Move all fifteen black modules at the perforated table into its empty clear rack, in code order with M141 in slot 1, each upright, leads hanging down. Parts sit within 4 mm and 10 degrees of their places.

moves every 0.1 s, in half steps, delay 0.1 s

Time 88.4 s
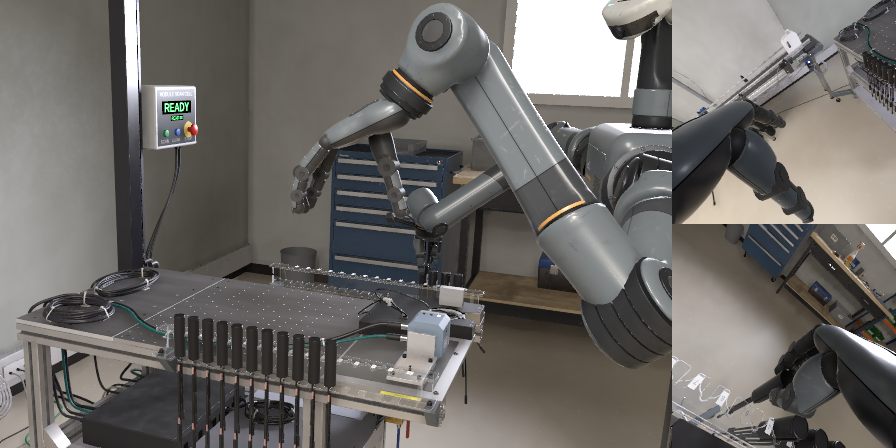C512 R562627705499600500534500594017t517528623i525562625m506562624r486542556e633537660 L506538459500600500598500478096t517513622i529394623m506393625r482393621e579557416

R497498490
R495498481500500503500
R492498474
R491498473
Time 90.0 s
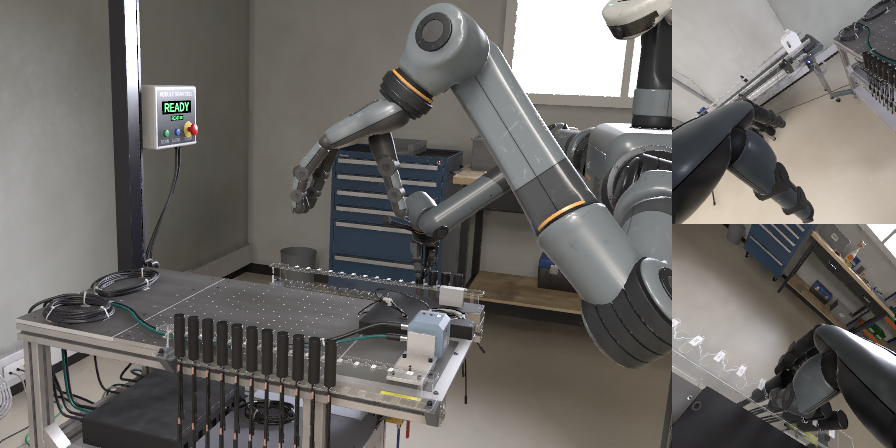C512 R559628696498600500534501594017t517528623i525562625m506562624r486542556e632538660 L506539459500600500598500478096t517513622i529394623m506393625r482393621e579557416

Rt502514496i499492497m500494497
R500500500500502500500t500503499i500498499m500498499
Rt500499500i500501500m500501500
R500496500500498500500t500499500i500501500m500501500
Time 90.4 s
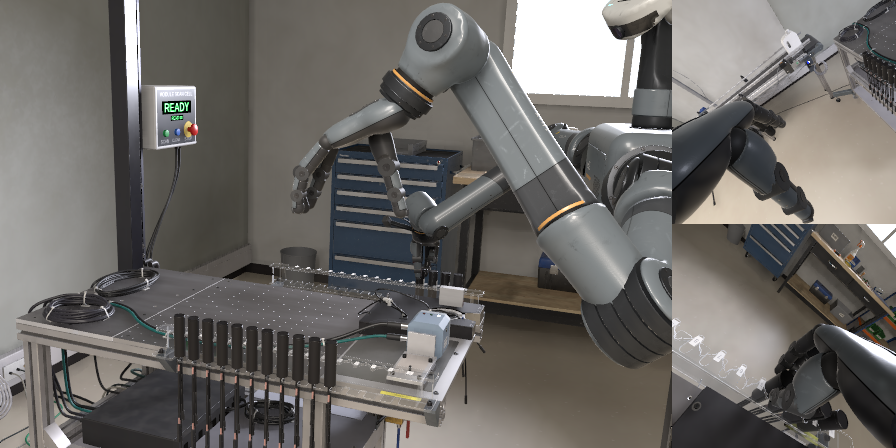C512 R559628696498600500535501594019t517527623i525563625m506563624r486542556e632538660 L506538459500600500598500478096t517513622i529394623m506393625r482393621e579557416

R500484500t500499500i500502500m500502500
R500466497t500498500i500502500m500502500
R496444492496496499500t500494500i501508500m500507500r500499503
R489430481491488496500t500489500i501512500m500512500r500499505
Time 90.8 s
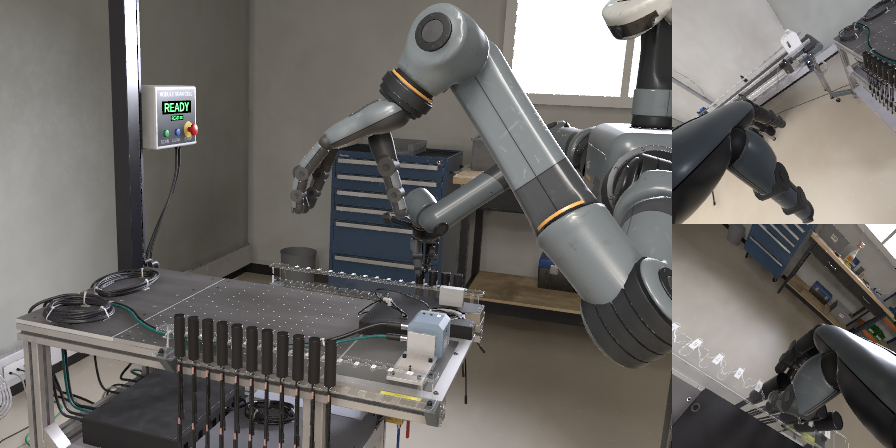C512 R559623696498600500533501594024t517525623i525566625m506566624r486542556e634534660 L506539459500600500598500478096t517513622i529394623m506393625r482393621e579557416

R475440453477470490500t500486500i501516500m500516500r500499505
R459458426467450484500t500490500r500499506
R450470414462442484500t500495500r500499505
R448474410462440484500r500499504
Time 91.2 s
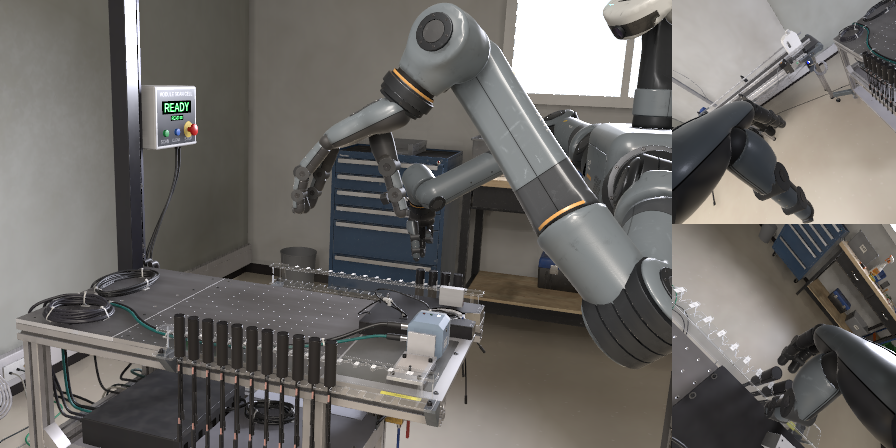C512 R553611683509598483507516598054t516511624i527582625m506582625r487541564e633530660 L507538459500600500598500478096t517513622i529394623m506393625r482393621e579557416

R449476406464438485500r500500502
R450478404467436487500
R450480401467434490500
R451484400470434493500e454518495 Le500500500
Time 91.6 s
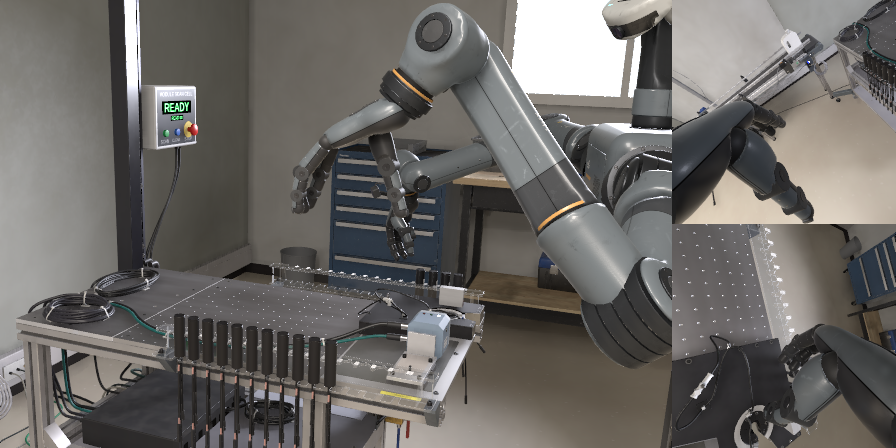C512 R542606662531590469465541584056t516510624i527583625m506583624r487540566e625533660 L506538459500600500598500478096t517513622i529394623m506393625r482393621e579557416

R448488397472432497500e448520493
R449492396474432498500e443524489
R450496394476430502500
R453498394478430506500
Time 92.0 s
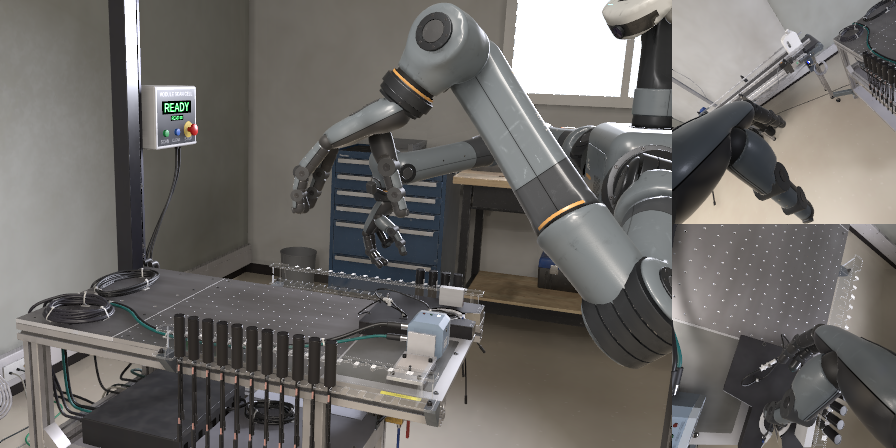C512 R531603637551582475429556542056t516510624i527583625m506583624r487540566e613538658 L506539459500600500598500478096t517513622i529394623m506393625r482393621e579557416

R454502392478430509500
R456504393480432513500
R457508392481432515500
R457512392481432518500
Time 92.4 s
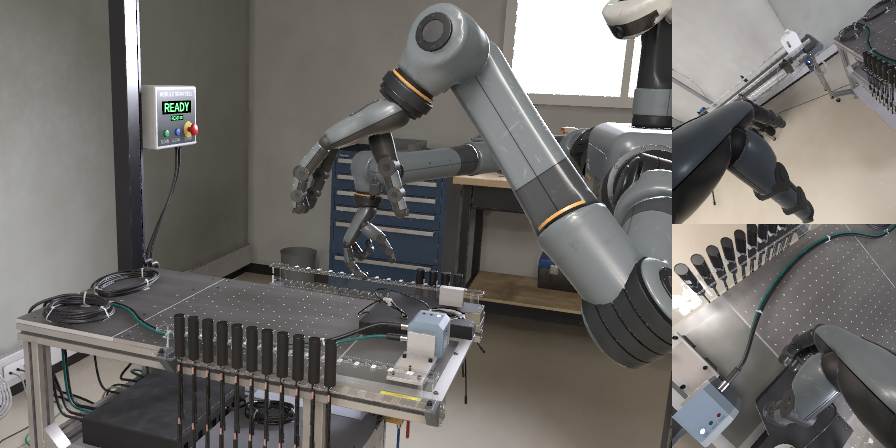C512 R522604617553584489415553497056t516510624i527583625m506583624r487540566e601546652 L506539459500600500598500478096t517513622i529394623m506393625r482393621e579557416

R460516394483434522500e455526470
R462518395482434527500
R465520398483436529500
R467524399483436532500
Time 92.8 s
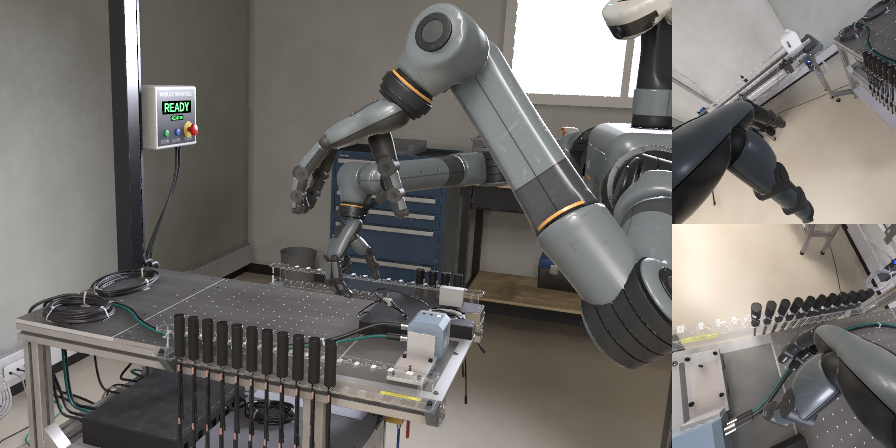C512 R513607594540592503422536449056t516510624i527583625m506583624r487540566e591552645 L506539459500600500598500478096t517513622i529394623m506393625r482393621e579557416

R467528402482438534500
R469530406483440535500
R474528419484450533500
R478526433485458529500
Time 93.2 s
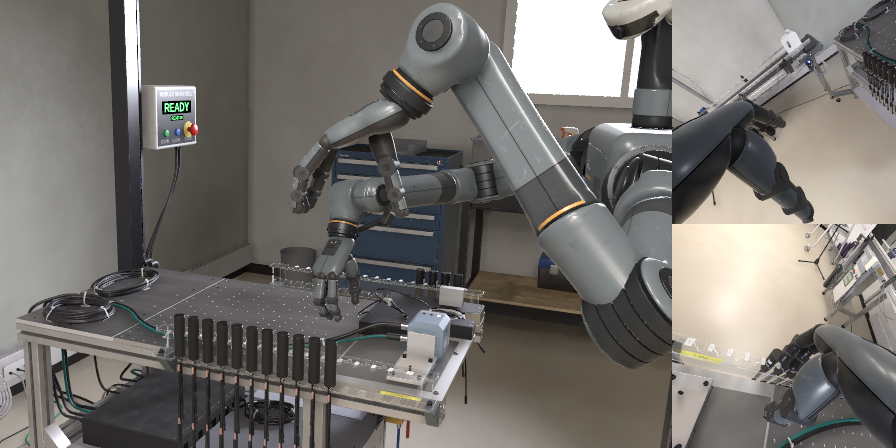C512 R505613573514599504448511416056t516510624i527583625m506583624r487540566e585560637 L506539459500600500598500478096t517513622i529394623m506393625r482393621e579557416

R484520455489470521500
R492514471493482515500
R495506486497492508500
hold
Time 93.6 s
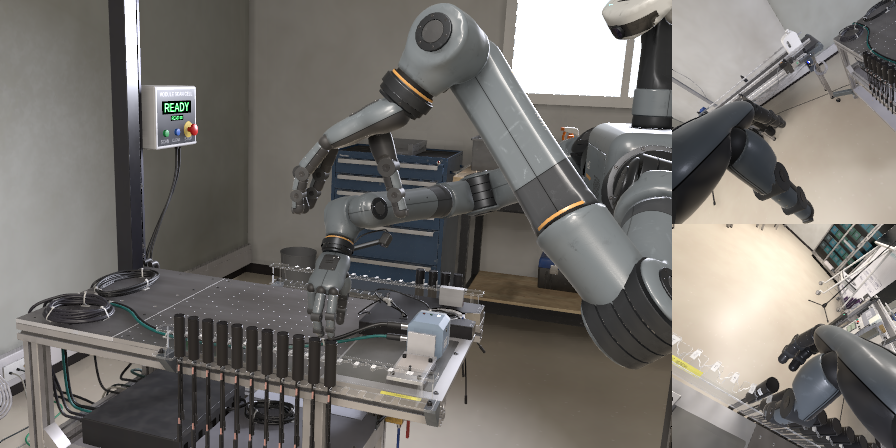C512 R501617563499600499464499407056t516510624i527583625m506583624r487540566e584564633 L506539459500600500598500478096t517513622i529394623m506393625r482393621e579557416

hold
R502500501
R502502501t500503500i500498500m500497500
R500510500t500509500i499492500m500492500e500500500
R500522500t500512500i499489500m500488500e500504497
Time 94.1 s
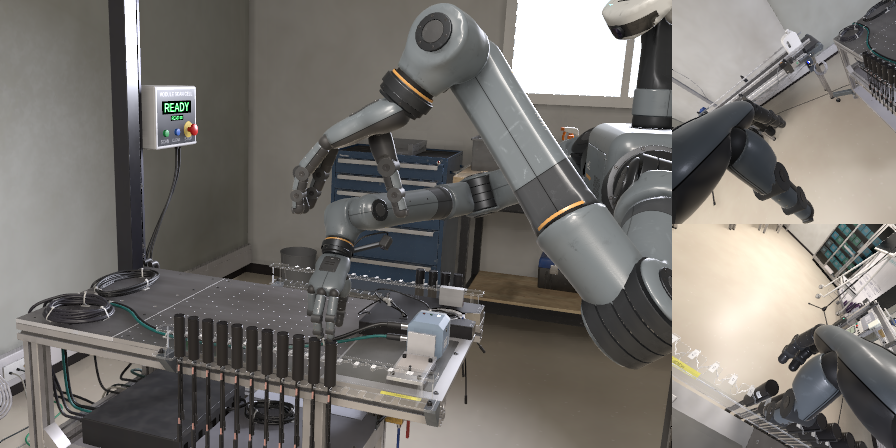C512 R501617563498600499465498406053t516512624i527582625m506581625r487540566e584564633 L506539459500600500598500478096t517513622i529394623m506393625r482393621e579557416

R500534500t500511500i499488500m500488500e499508494
R502542501t500510500i499487500m500488500
R500538500t500510500i499488500m500490500
R500528500t500509500i499493500m500495500
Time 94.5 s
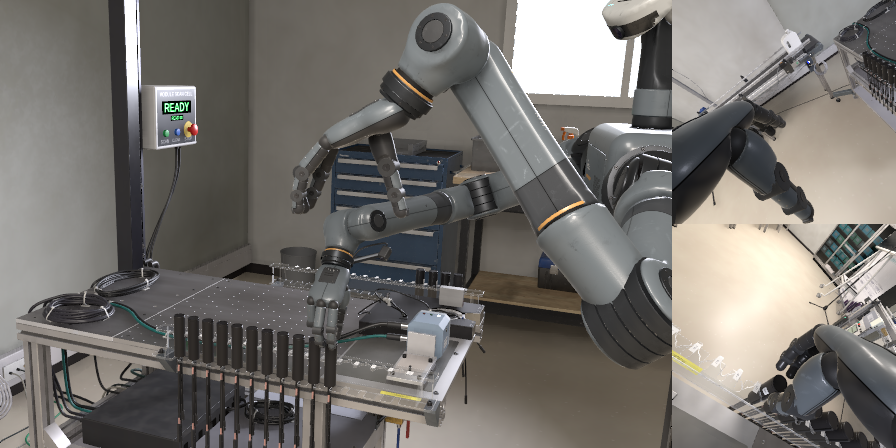C512 R501625563499600499465499406024t516525624i525566625m506566625r487540566e584567632 L506539459500600500598500478096t517513622i529394623m506393625r482393621e579557416

R502514501t501499499i500498499m500500499
R502508501t502512496i499492497m500495497r500500499
R496500492t503524491i499487495m500489495r500500497
R492492481t504532487i499483494m500486494
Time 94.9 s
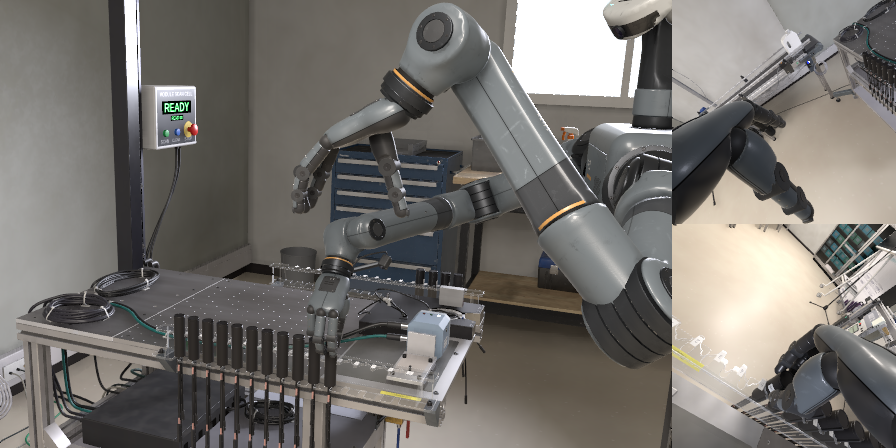C512 R501627562499600499465498406018t516528623i525563625m506562623r487540565e584567631 L507538459500600500598500478096t517513622i529394623m506393625r482393621e579557416

R489490474t504532487i499482493m500486494r500500497
R491490473t504532487i498481493m500485494r500500497
R492492471r500500497
R491494473t505531487r500500497
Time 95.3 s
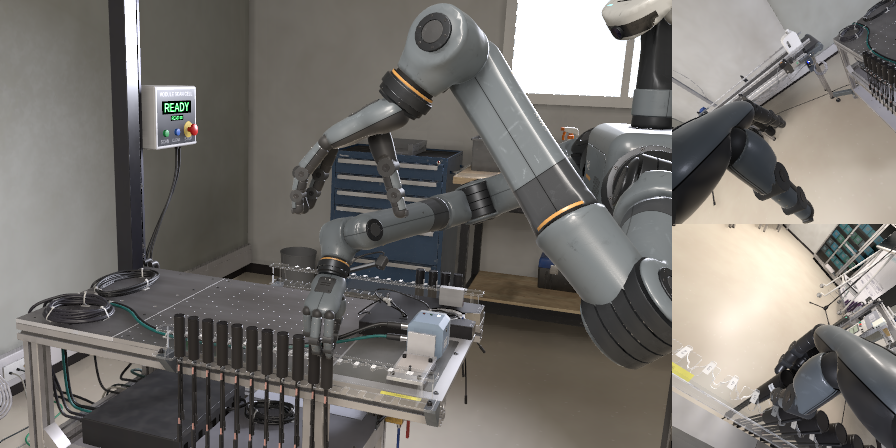C512 R499626557499600499465499406017t516529623i525563625m506562624r487540562e580567627 L506539459500600500598500478096t517513622i529394623m506393625r482393621e579557416

R491498473t505529489i499483494m500486494r500500497
R491498476t504526490i499484494m500488494
R494498485t504525491i499485495m500488495r500501498
Rt504524492i499486495m500489495
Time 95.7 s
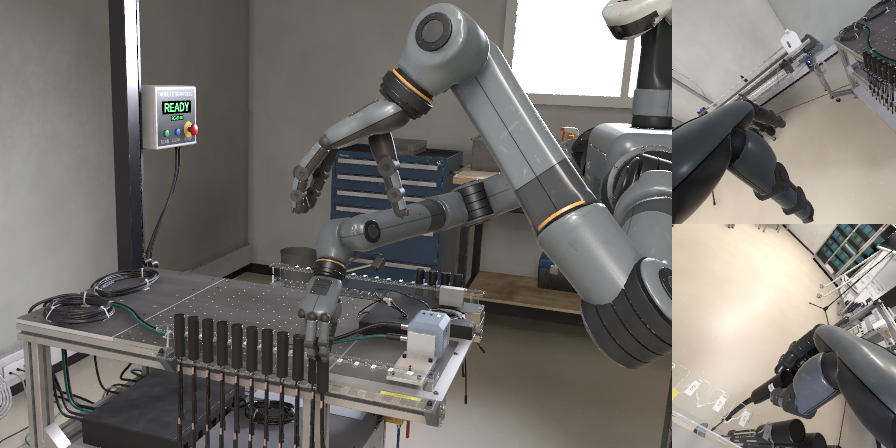C512 R497625552499600499465499406017t516529623i525563625m506562624r487540558e578567624 L506539459500600500598500478096t517513622i529394623m506393625r482393621e579557416

Rt504523492r500501499
Rt503522493m500490496r500501499
Ri499487496r500501499
hold
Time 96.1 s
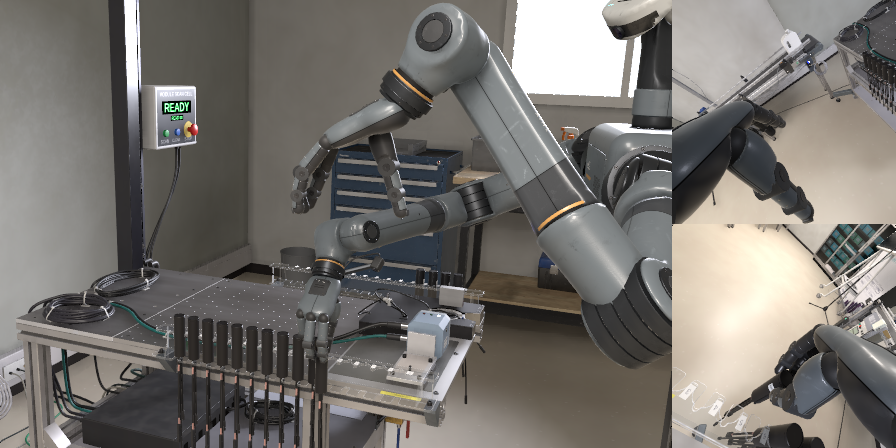C512 R497625552499600499465499406017t516528623i525563625m506562624r487542557e578567624 L506538459500600500598500478096t517513622i529394623m506393625r482393621e579557416

hold
hold
hold
hold
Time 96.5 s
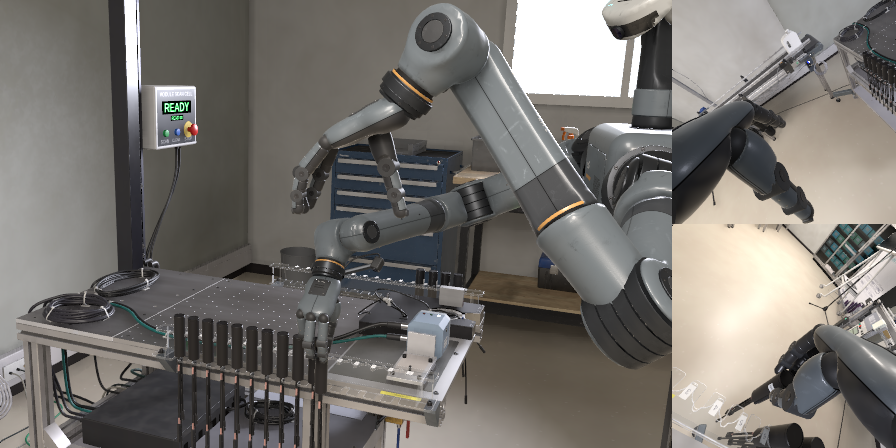C512 R497625552499600499465499406017t516528623i525563625m506562624r486542556e578567624 L506539459500600500598500478096t517513622i529394623m506393625r482393621e579557416

hold
hold
hold
hold
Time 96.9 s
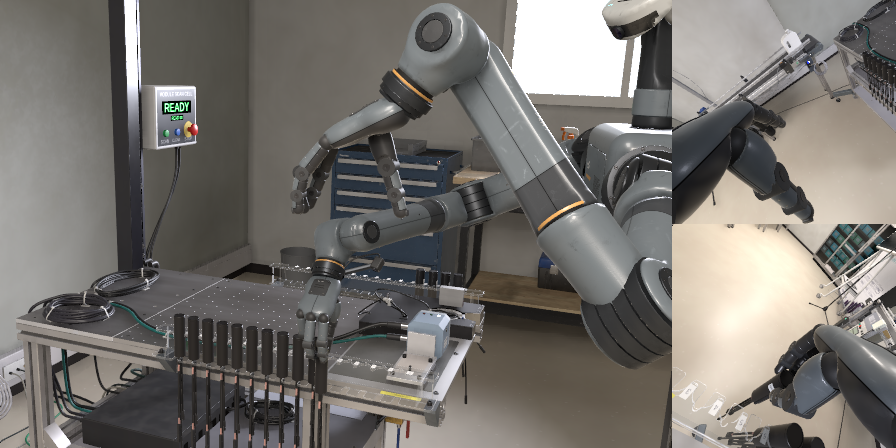C512 R497625552499600499465499406017t516528623i525563625m506562624r486542556e578567624 L506539459500600500598500478096t517513622i529394623m506393625r482393621e579557416

hold
R500486497499500502500
R498468493497502500500
R494442491497506500500
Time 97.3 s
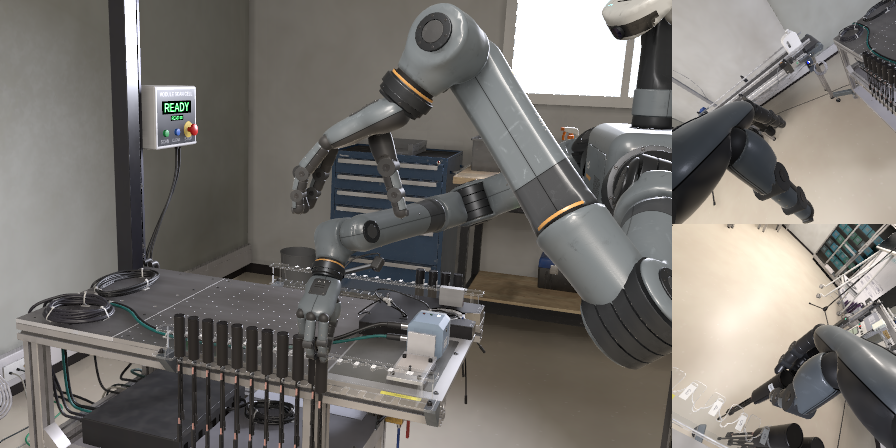C512 R497623551498600498465498406017t516528623i525563625m506562624r486542556e578566624 L506539459500600500598500478096t517513622i529394623m506393625r482393621e579557416

R496420489497510500500
R498402493497514500500e496462522
R501394498497516500500
R502392501500518500500
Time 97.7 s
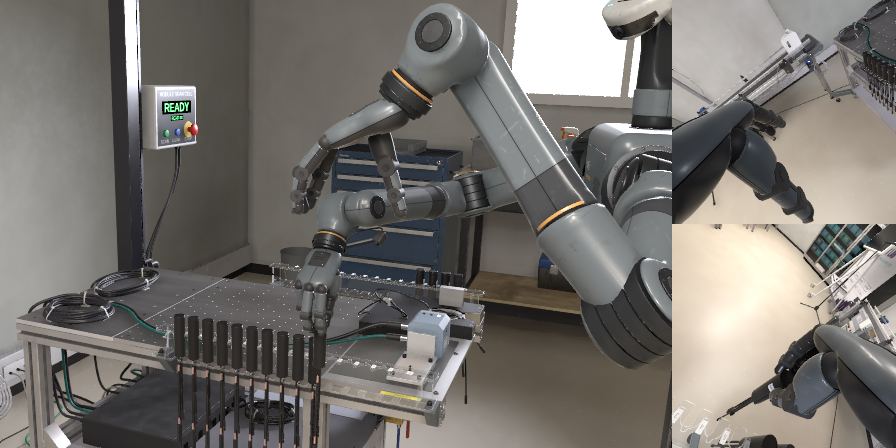C512 R496602549497600496456495411017t516528623i525563625m506562624r486542556e577559628 L506539459500600500598500478096t517513622i529394623m506393625r482393621e579557416

R502390501500520500500
R502390501500520500500i499486495
R502388501500520500500
R502390501498520499500
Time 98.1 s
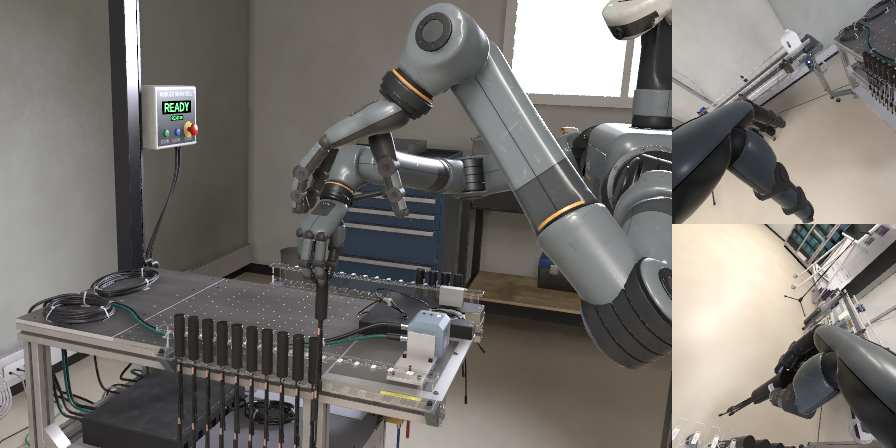C512 R497581550497600496444495417017t516528623i525563625m506562624r486542556e576550631 L506539459500600500598500478096t517513622i529394623m506393625r482393621e579557416

R502390504498520499500e489448501
R504392508501520498500e494442505
R506390515500522500500
R513396530500526500500
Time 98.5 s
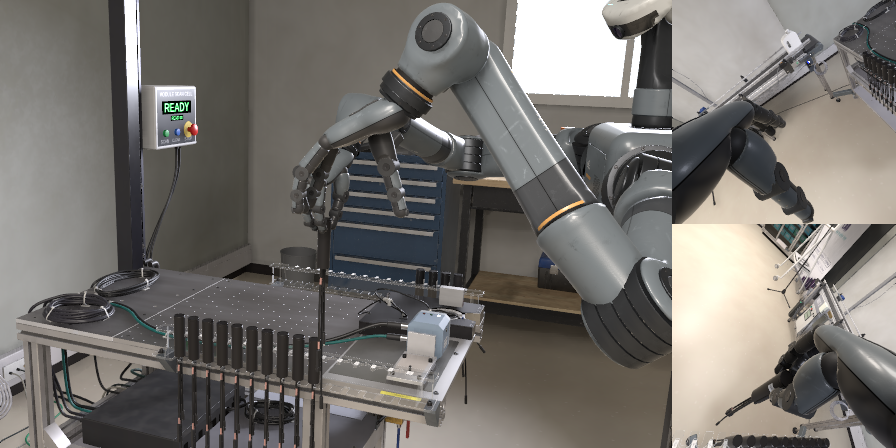C512 R497558551497600496432495427017t516528623i525563625m506562624r486542556e575539632 L506539459500600500598500478096t517513622i529394623m506393625r482393621e579557416

R518406546500532500500
R525422567500534500500
R530438583500536500500
R534464594500536497500
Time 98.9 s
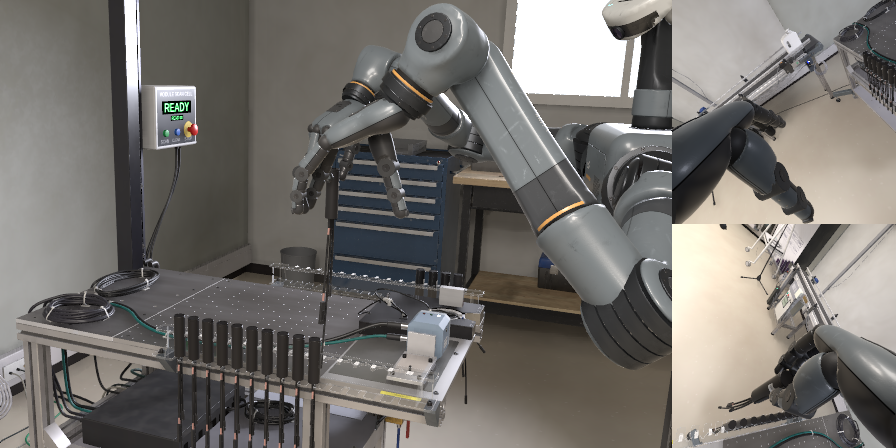C512 R502539563496600496417494445017t516528623i525563625m506562624r486542556e581531639 L506539458500600500598500478096t517513622i529394623m506393625r482393621e579557416

R536482601500536497500
R537494604501534498500
R534500604501534498500e578488550
R534502604500534497500
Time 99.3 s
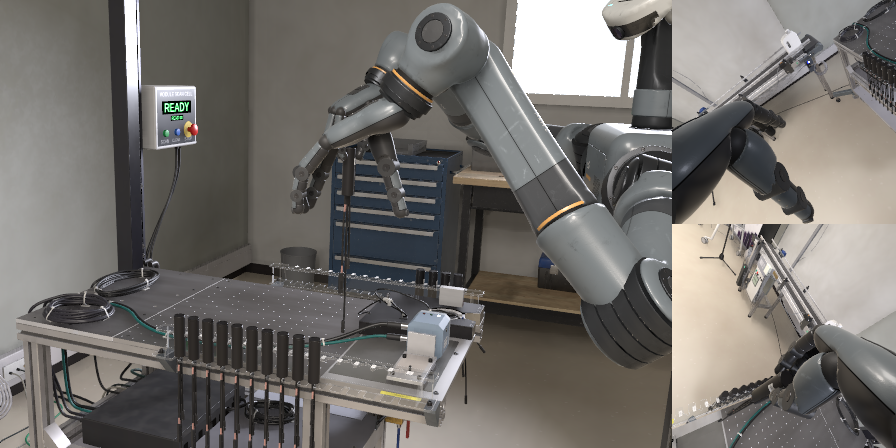C512 R510535585495600497405495470017t516528623i525563625m506562624r486542556e596529651 L506539459500600500598500478096t517513622i529394623m506393625r482393621e579557416

R531502604498534499500
R530502606500534500500
R528502605501534498500
R530502606501534498500
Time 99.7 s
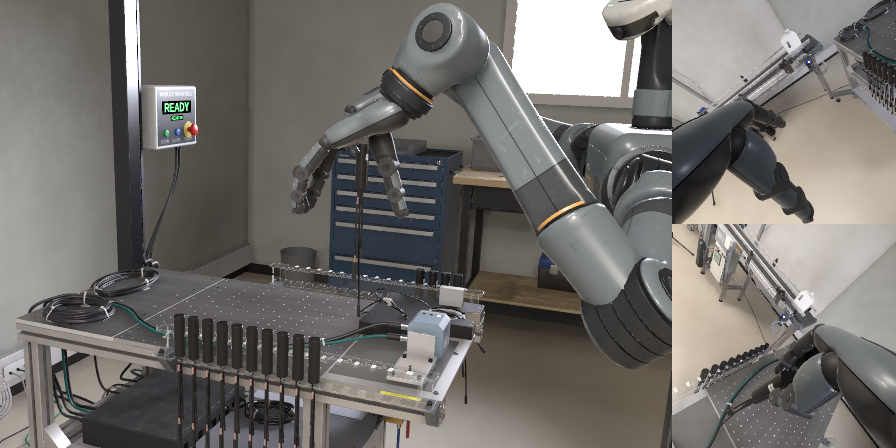C512 R517535611495600497400495498017t516528623i525563625m506562624r486542556e614526658 L506538459500600500598500478096t517513622i529394623m506393625r482393621e579557416

R531500604501534498500
R533500606501534498500
R534500604501534498500
R535500602500534500500
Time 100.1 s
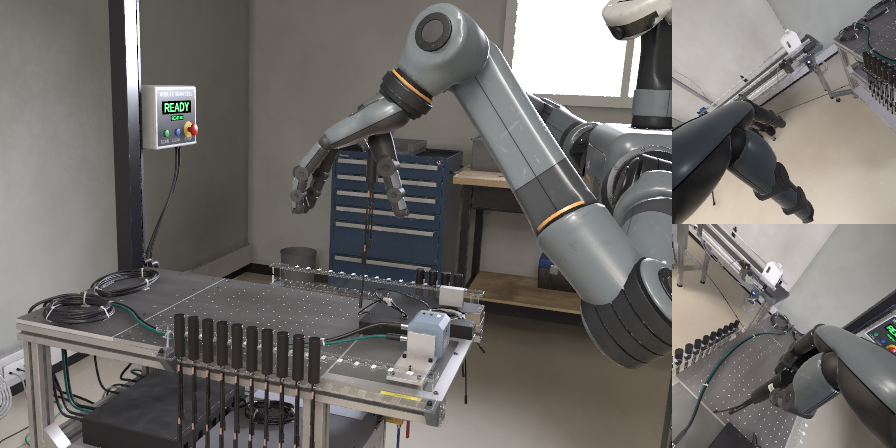C512 R523536631495600498402496521017t516528623i525563625m506562624r486542556e631520659 L506539459500600500598500478096t517513622i529394623m506393625r482393621e579557416

R535500602498534499500
R537498604500536500500
R539498603501536498500
R542498603501536498500
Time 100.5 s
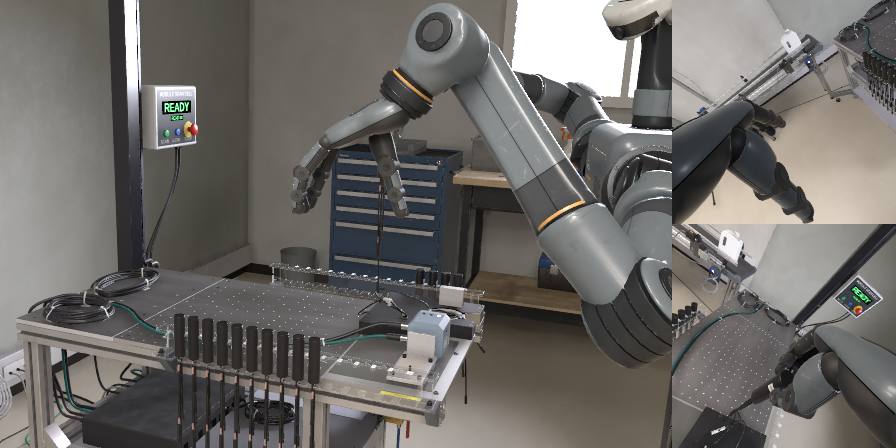C512 R531536653495600498411496545017t516528623i525563625m506562624r486542556e645509654 L506539459500600500598500478096t517513622i529394623m506393625r482393621e579557416

R542500600500534500500
R545500600500534500500
R546498601501534498500
R546498598501534498500
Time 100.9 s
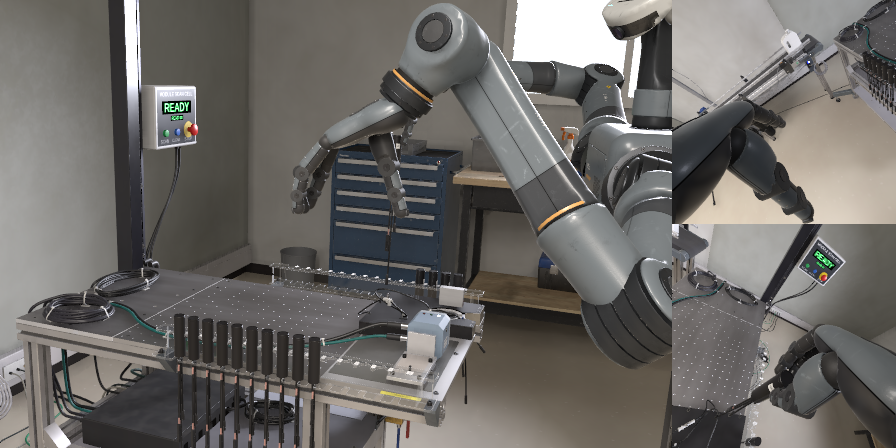C512 R540536675495600499426497567017t516528623i525563625m506562624r486542556e652501648 L506539459500600500598500478096t517513622i529394623m506393625r482393621e579557416

R546500598500536500500e508496496
R546508595500536500500
R542518590501536498500
R536534581501538498500
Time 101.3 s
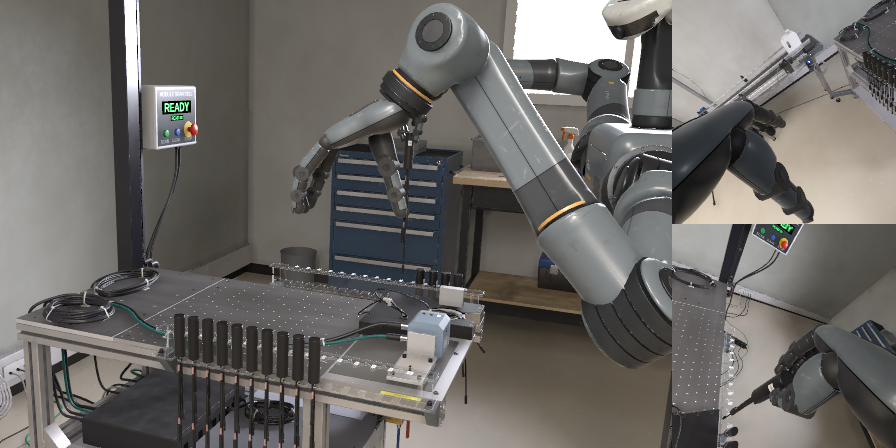C512 R550537697495600499446498584017t516528623i525563625m506562624r486542556e652500648 L506538459500600500598500478096t517513622i529394623m506393625r482393621e579557416

R532550567501538498500
R524568551501538498500
R516586538501538498500
R509596522501536498500
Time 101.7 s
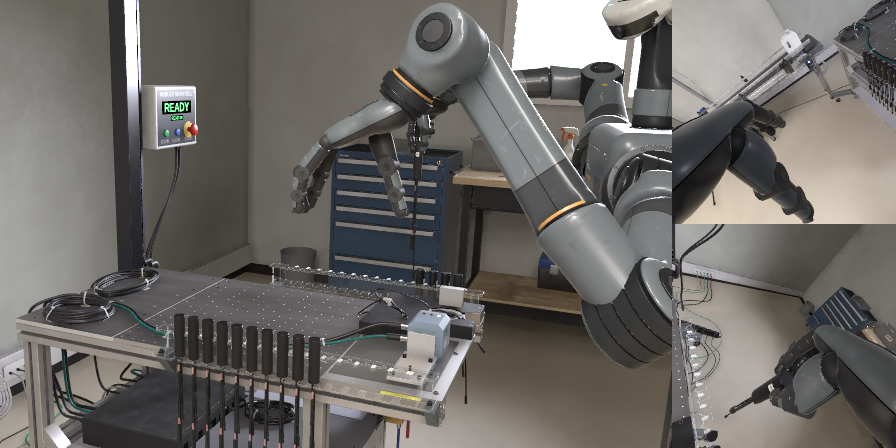C512 R556550710496600500472499596017t516528623i525563625m506562624r486542556e649504651 L506539459500600500598500478096t517513622i529394623m506393625r482393621e579557416

R504606508501534498500
R498610499500530500500
R497608498500530500500
R496608495501530498500
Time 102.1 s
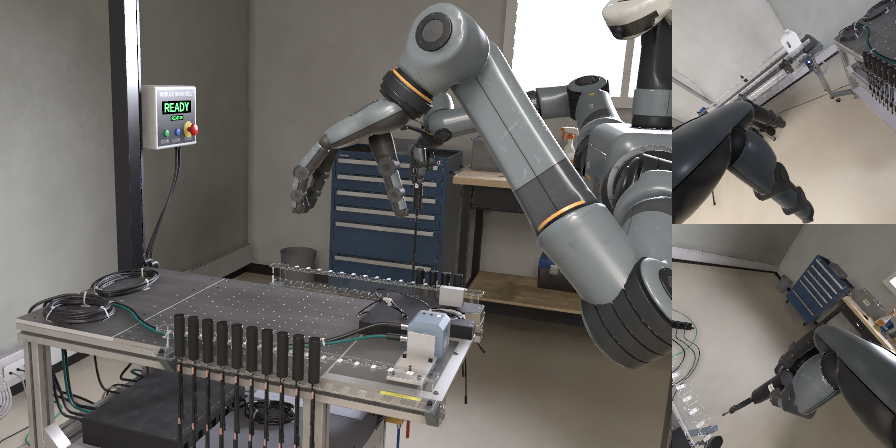C512 R556573712496600500496500600017t516528623i525563625m506562624r486542556e644514656 L506539459500600500598500478096t517513622i529394623m506393625r482393621e579557416

R496608495503530500500
R498608496500528500500
R496610495500528500500
R496608495500526500500
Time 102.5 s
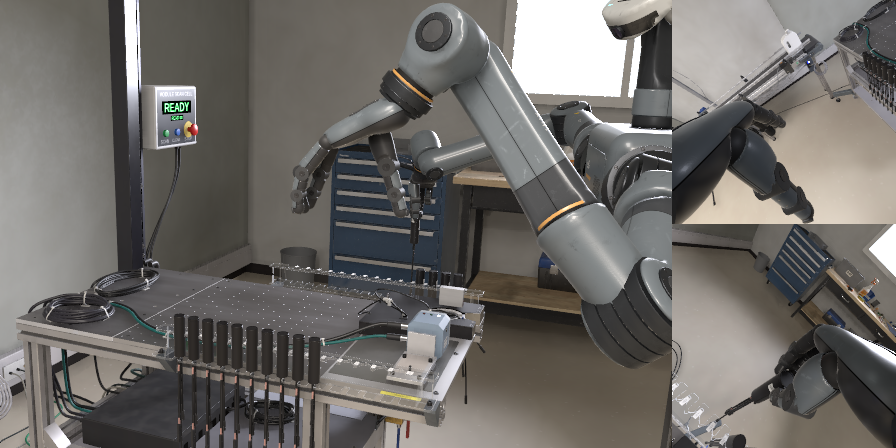C512 R556597711497600501519500598017t516528623i525563625m506562624r486542556e638530660 L506538459500600500598500478096t517513622i529394623m506393625r482393621e579557416

R496606492500524500500
R496596489503516500500
R497586488e478548496
R497562490500502500500
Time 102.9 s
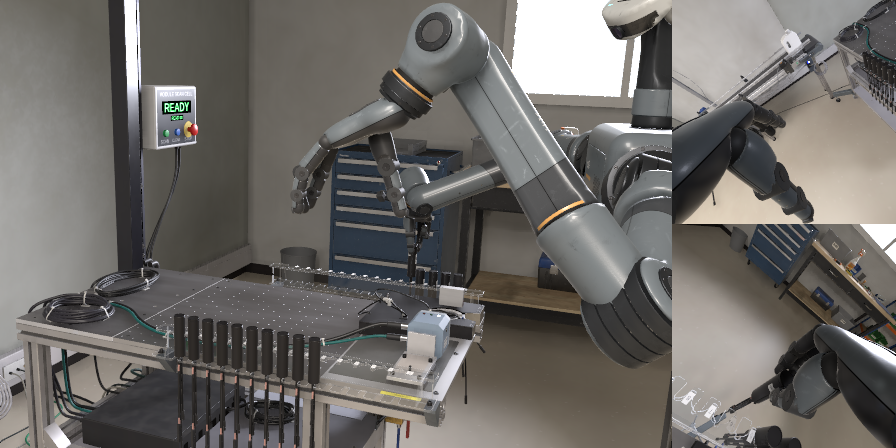C512 R555619710498600501534500594017t516528623i525563625m506562624r486542556e631545660 L506539459500600500598500478096t517513622i529394623m506393625r482393621e579557416

R498538493
R499518494
hold
hold
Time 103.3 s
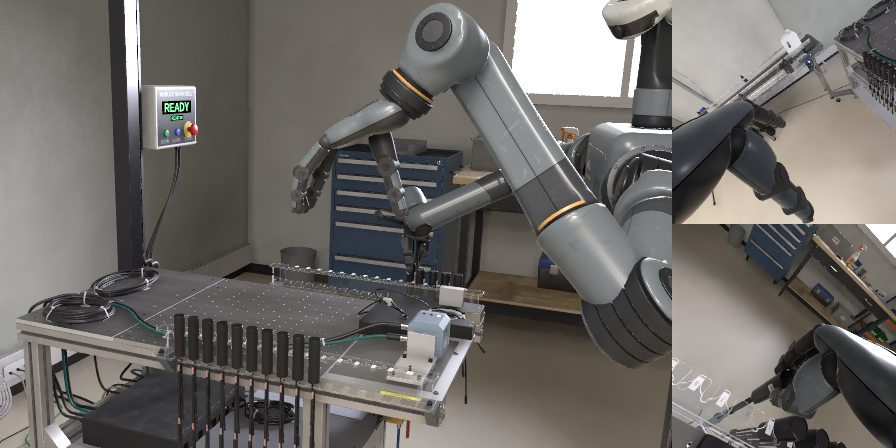C512 R554627708497600501534500594017t516528623i525563625m506562624r486542556e630548659 L506539459500600500598500478096t517513622i529394623m506393625r482393621e579557416

hold
hold
R500500500
hold
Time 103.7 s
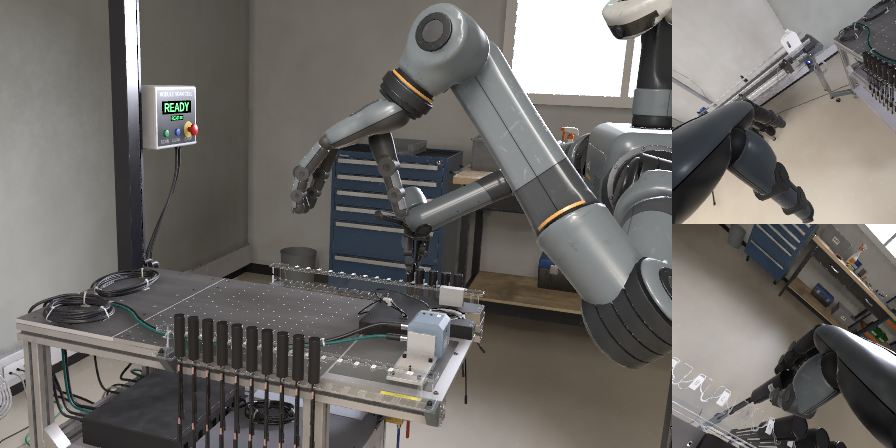C512 R554627708497600501534500594017t516528623i525563625m506562624r486542556e630548659 L506539459500600500598500478096t517513622i529394623m506393625r482393621e579557416

hold
hold
R497498490
R495498481
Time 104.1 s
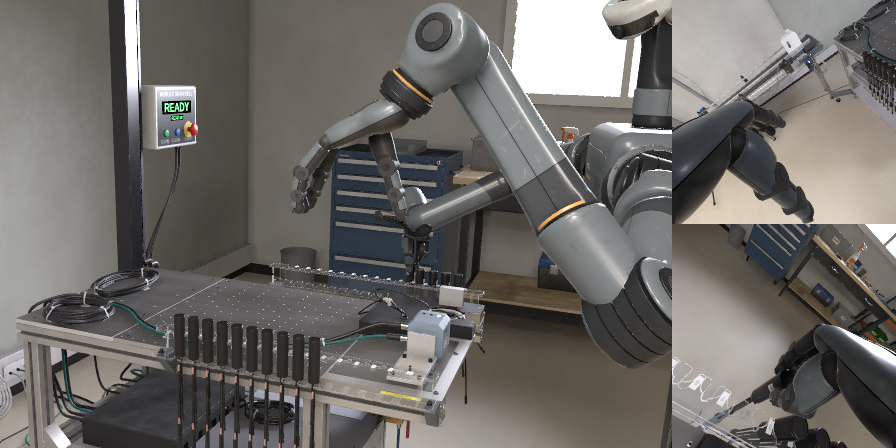C512 R554627708497600501534500594017t516528623i525563625m506562624r486542556e630548659 L506538459500600500598500478096t517513622i529394623m506393625r482393621e579557416

R491498476
R489498471
R489500471
R491500476
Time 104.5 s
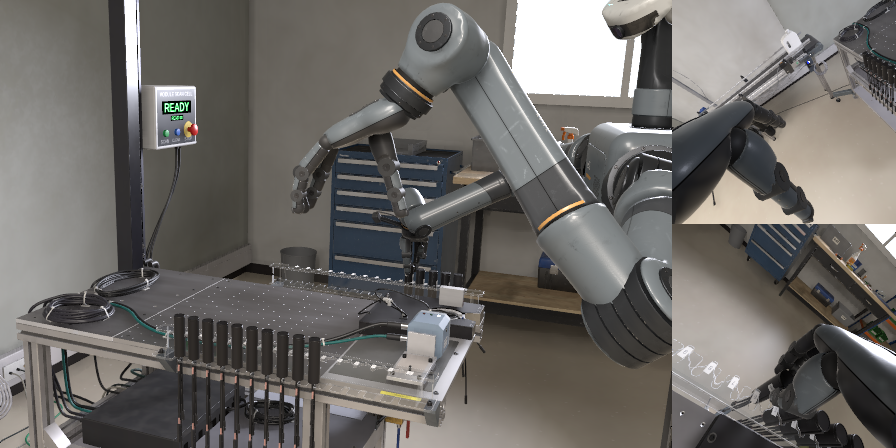C512 R552627702497600501534500594017t516528623i525563625m506562624r486542556e630549659 L506539459500600500598500478096t517513622i529394623m506393625r482393621e579557416

R493504482498500499500
R497506490
hold
hold
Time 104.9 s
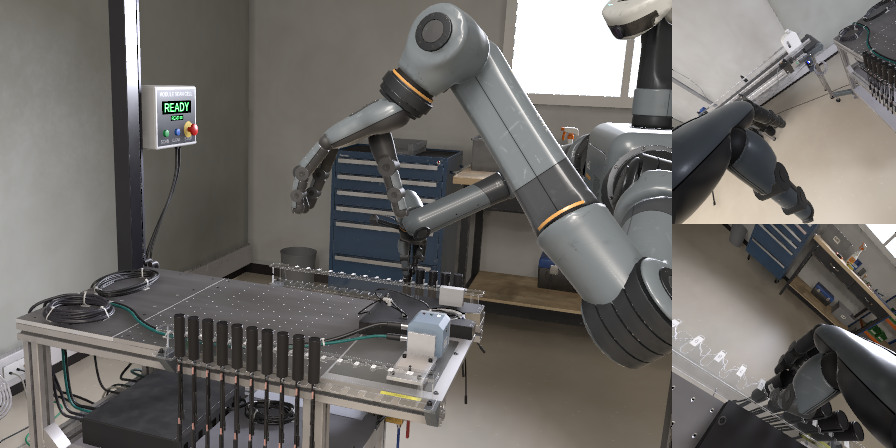C512 R551628699498600500534500594017t516528623i525563625m506562624r486542556e629550659 L506539459500600500598500478096t517513622i529394623m506393625r482393621e579557416

R500500500
hold
hold
hold
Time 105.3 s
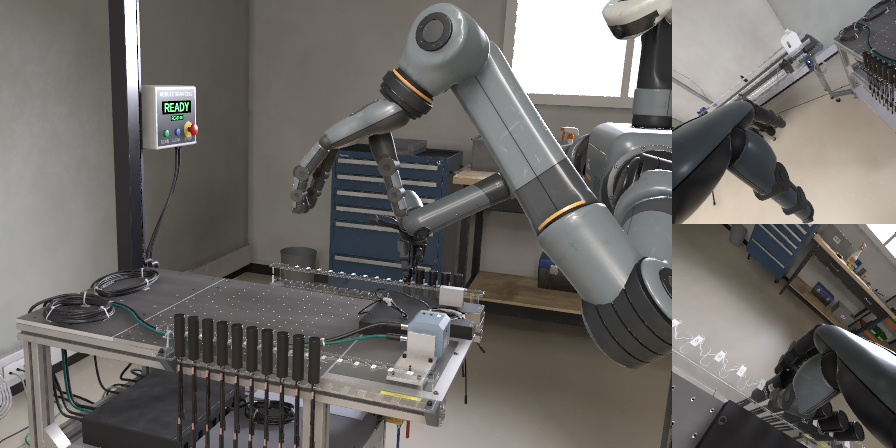C512 R551628699498600500534500594017t516528623i525562625m506562624r486542556e629550659 L506539459500600500598500478096t517513622i529394623m506393625r482393621e579557416

hold
hold
Rt501515496i499491497m500494498
R500500500500502500500t500504499i500498499m500498499
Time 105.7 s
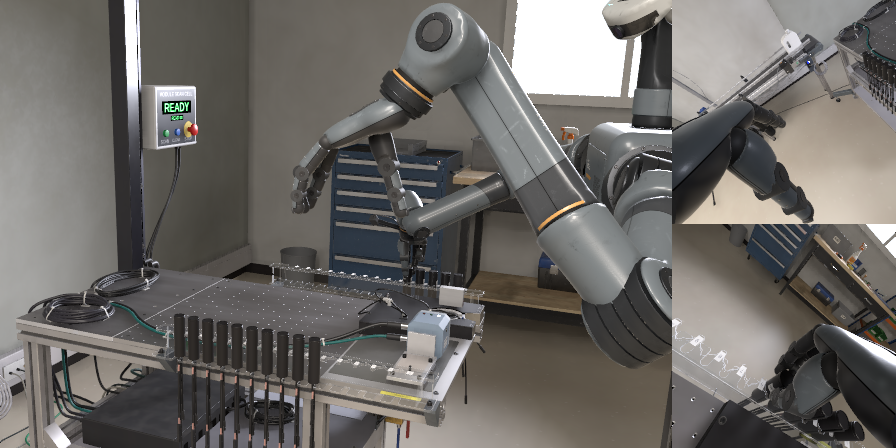C512 R551628699498600500534500594018t516528623i525563625m506562624r486542556e629550659 L506539459500600500598500478096t517513622i529394623m506393625r482393621e579557416

Rt500499500i500501500m500501500
R500498500500498500500t500499500i500502500m500501500
R500484500t500499500i500502500m500502500
R500468500t500498500i500502500m500503500
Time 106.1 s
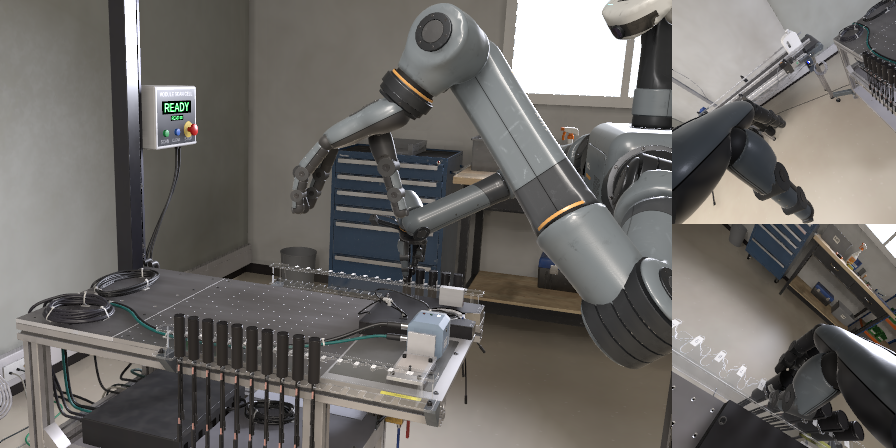C512 R551627699498600500534500594022t516526623i525565625m506564624r486542556e629549659 L506539459500600500598500478096t517513622i529394623m506393625r482393621e579557416

R498444493496496499500t501494500i501508500m500507500r500499502
R490430480491488496500t501489500i501512500m500512500r500499505
R476438452479470489500t501486500i501515500m500516500r500499505
R463460426467452484500t500490500r500499506e492474501
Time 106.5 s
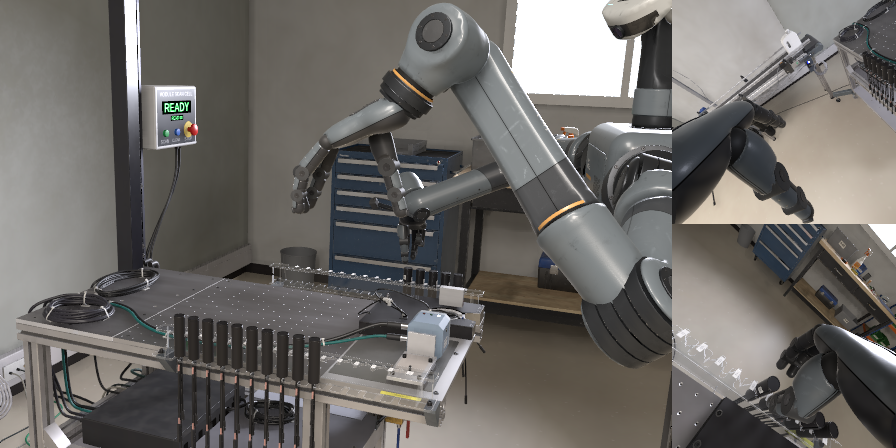C512 R549614694502600493523507597045t517515623i526577625m506577624r487541561e631542660 L507538459500600500598500478096t517513622i529394623m506393625r482393621e579557416

R454470412462442484500t500495500r500499505e480486500
R452472408462438484500r500499504e474498498
R452476405464436485500r500500502e465508496
R453478404467436487500r500500501e464510495
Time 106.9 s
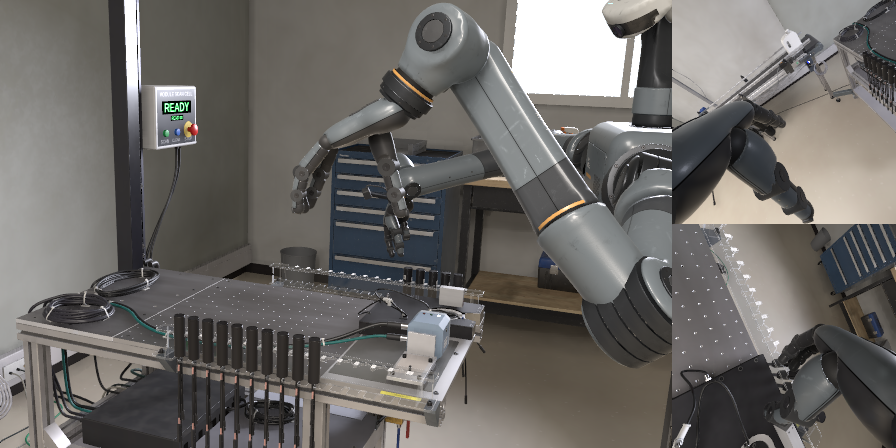C512 R538607671526592471475535590056t517510623i527582625m506583624r487540566e625541660 L506539459500600500598500478096t517513622i529394623m506393625r482393621e579556416

R451482400467434490500e453514492
R451484400470434493500
R452488398474434495500
R453492394474432498500
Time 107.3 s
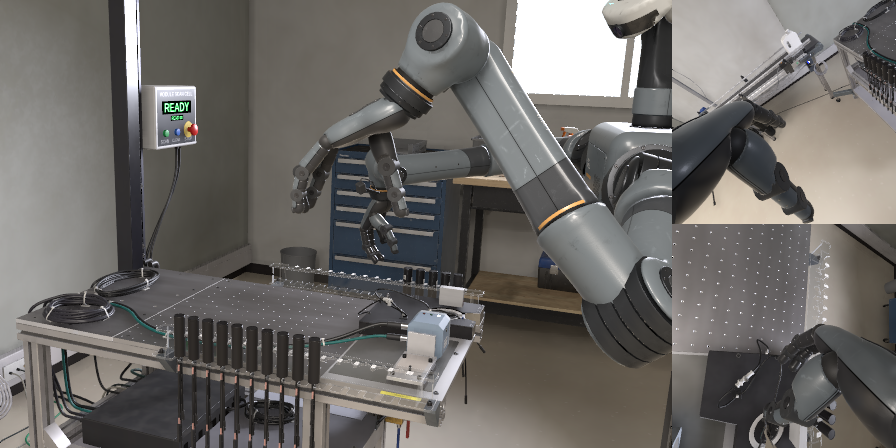C512 R529604651543585470443552564056t517510623i527582625m506583624r487540566e615545657 L506538459500600500598500478096t517513622i529394623m506393625r482393621e579557416

R451496392476430502500
R453498394476430505500
R453502394478432509500
R454506392480432513500
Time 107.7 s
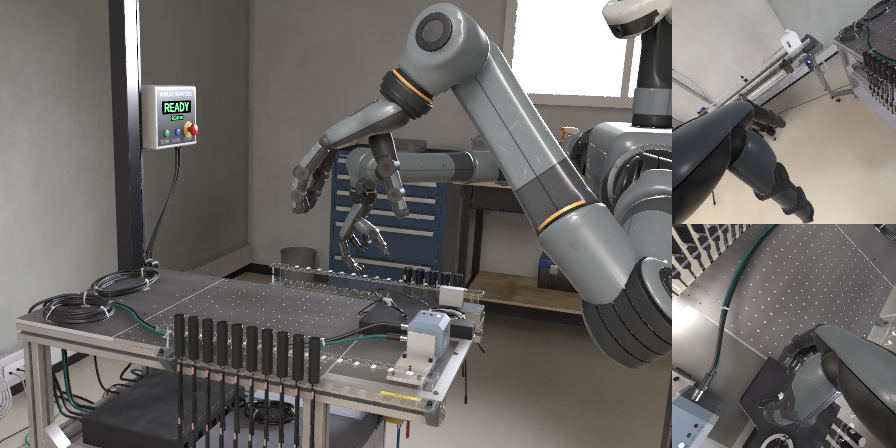C512 R519603628554583483419556517056t517510623i527582625m506583624r487540566e603551652 L506539459500600500598500478096t517513622i529394623m506393625r482393621e579557416

R456508393481432515500
R459510393481432518500e454520468
R459514393483432522500e460520467
R459518396482434527500e462524464
